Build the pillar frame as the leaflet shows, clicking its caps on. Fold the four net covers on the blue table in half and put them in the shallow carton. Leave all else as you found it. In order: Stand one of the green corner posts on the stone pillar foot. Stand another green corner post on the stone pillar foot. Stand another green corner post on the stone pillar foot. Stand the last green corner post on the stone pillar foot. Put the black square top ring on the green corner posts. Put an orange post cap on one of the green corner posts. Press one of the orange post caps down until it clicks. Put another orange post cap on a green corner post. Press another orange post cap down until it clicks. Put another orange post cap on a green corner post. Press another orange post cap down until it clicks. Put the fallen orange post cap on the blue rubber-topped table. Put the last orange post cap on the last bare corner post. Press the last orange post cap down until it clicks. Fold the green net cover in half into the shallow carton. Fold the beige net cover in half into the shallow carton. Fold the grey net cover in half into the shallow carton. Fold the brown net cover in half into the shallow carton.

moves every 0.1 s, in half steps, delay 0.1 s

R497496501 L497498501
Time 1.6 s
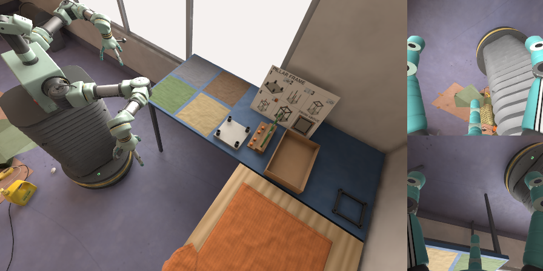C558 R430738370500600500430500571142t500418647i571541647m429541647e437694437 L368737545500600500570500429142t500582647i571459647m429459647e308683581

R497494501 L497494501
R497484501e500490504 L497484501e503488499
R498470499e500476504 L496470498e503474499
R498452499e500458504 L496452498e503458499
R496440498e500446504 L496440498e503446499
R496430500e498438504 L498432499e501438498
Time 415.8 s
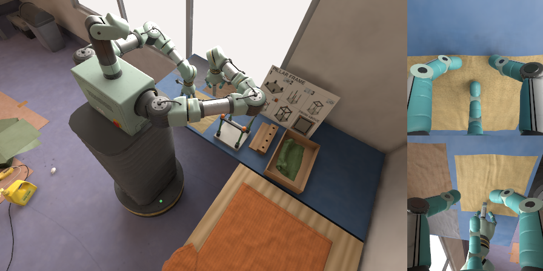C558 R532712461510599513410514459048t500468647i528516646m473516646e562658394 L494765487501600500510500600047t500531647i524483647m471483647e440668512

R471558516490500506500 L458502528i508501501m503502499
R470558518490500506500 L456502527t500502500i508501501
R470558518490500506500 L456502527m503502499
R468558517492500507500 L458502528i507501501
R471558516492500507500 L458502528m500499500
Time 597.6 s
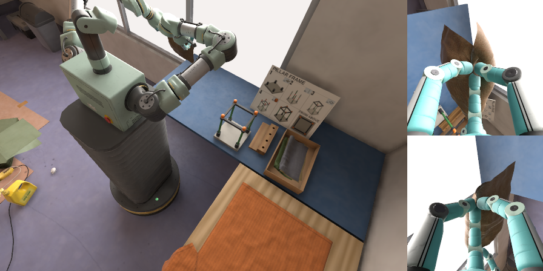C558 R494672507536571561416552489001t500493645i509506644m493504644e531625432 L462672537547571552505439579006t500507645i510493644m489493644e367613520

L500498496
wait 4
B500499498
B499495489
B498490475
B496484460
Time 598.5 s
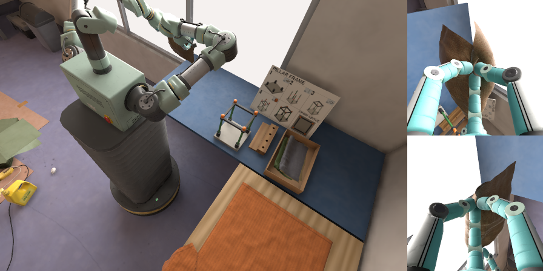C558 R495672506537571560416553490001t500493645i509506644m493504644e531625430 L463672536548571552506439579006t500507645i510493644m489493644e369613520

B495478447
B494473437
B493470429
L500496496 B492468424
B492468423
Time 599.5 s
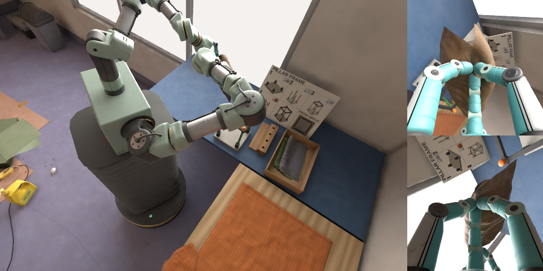C558 R548672436559571539419552528001t500493645i509506644m493504644e546625353 L532672476566571526539439568005t500507645i510493644m489493644e439612504

B498491478
B500497490
R494498508498500499500 B504498490
B509496479
B515493464
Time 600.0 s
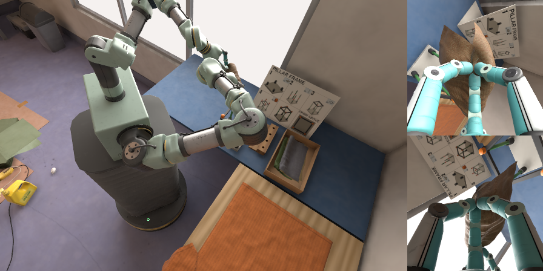C558 R553672423562571534422553534001t500493645i509506644m493504644e546625340 L541672464568571520545439565005t500507645i510493644m489493644e451613499

R510500490 B520490451
B524486441
B527484432
B529483426
B531482421
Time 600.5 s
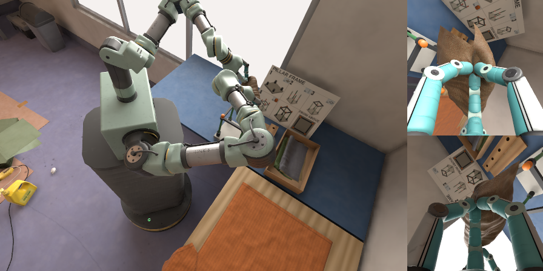C558 R572673398567571522429552548001t500493645i509506644m493504644e549625317 L567672441570571508556439556005t500507645i510493644m489493644e485613491

B531482420
B531482421
B529483424
B527484430
B524487438
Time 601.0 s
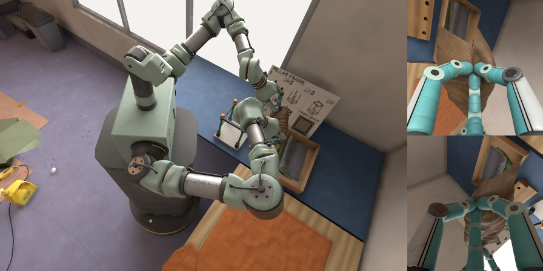C558 R591672356571571502445553565001t500493645i509506644m494504644e547625284 L598672398569571488569439538005t500507645i510493644m489493644e533613469

B520489449
L494496503498500499500 B516492460
B511494474
B505497487
hold
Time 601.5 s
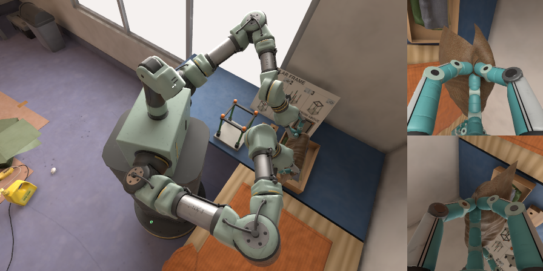C558 R596672326570571490457552574001t500493645i509506644m494504644e540624264 L610672367566571476575439526005t500507645i509493644m489493644e558612449

R495496504
hold
hold
hold
hold
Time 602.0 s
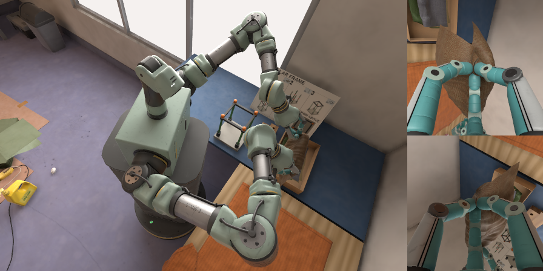C558 R595672327570570490458553574001t500493645i509506644m494504644e540624264 L610672367566571476575439526005t500507645i509493644m489493644e559613448

hold
hold
hold
hold
hold
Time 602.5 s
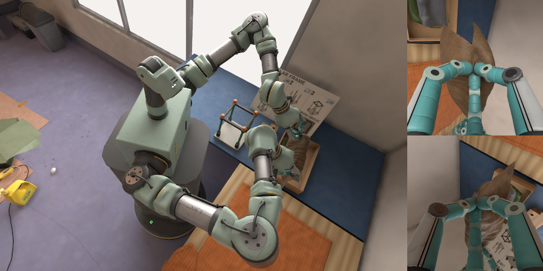C558 R596672326570571490458553574001t500493645i509506644m494504644e540625264 L610672367566571476575439526005t500507645i509493644m489493644e559613448

hold
hold
hold
hold
hold
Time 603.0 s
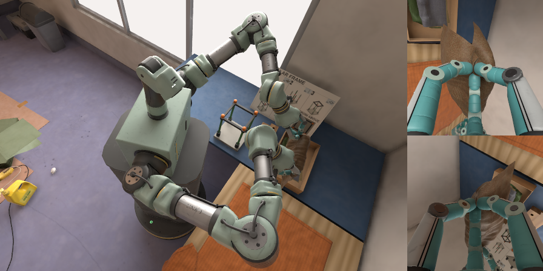C558 R596672326570571490458553574001t500493645i509506644m494504644e540625264 L611672367566571476575439526005t500507645i509493644m489493644e559613448

hold
hold
hold
hold
hold
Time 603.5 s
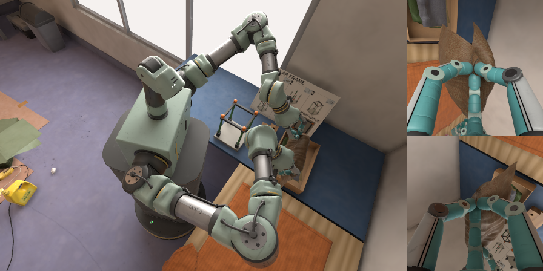C558 R596672326570571490458553574001t500493645i509506644m494504644e540625264 L611672367566571476575439526005t500507645i509493644m489493644e559613448

hold
hold
hold
B502501500
B509504501
B520510501
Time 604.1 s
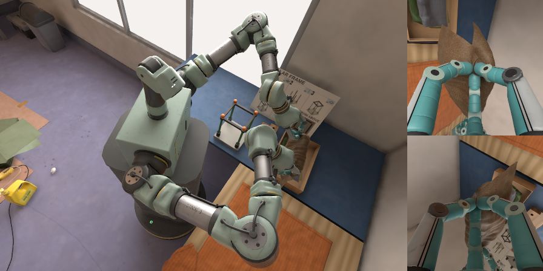C558 R596672326570571490458553574001t500493645i509506644m494504644e540625264 L611672367566571476575439526005t500507645i509493644m489493644e559613448

B529514502
B530514502
B522510502
hold
hold
